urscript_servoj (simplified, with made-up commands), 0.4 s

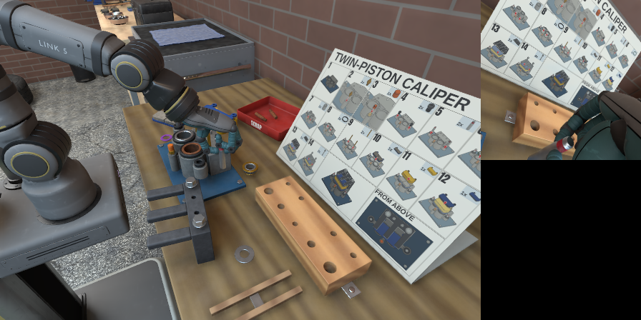R joints 13 -12 -22 120 0 31 -5, 400 -221 140, 7 -2 -100, 86 -50 7, 3, tips 14 27 91, 16 46 92, 5 37 53. Torso joints 453. Base. Camera 252 -620 457, 33 72 -62, 90 -44 -3
servoj([0.2188, -0.2073, -0.3842, 2.0895, -0.0065, 0.5352, -0.0872])
rq_move(247)
set_thumb([0.014, 0.027, 0.091])
set_index([0.016, 0.046, 0.092])
set_middle([0.005, 0.037, 0.053])
set_torso([0.453])
set_base([0.000, 0.000, 0.0000])

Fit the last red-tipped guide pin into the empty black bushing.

servoj([0.2276, -0.4399, -0.2434, 2.2900, -0.1066, 0.5788, 0.0302])
rq_move(255)
set_thumb([0.016, 0.036, 0.086])
set_index([0.018, 0.036, 0.086])
set_base([0.000, 0.000, 0.0002])
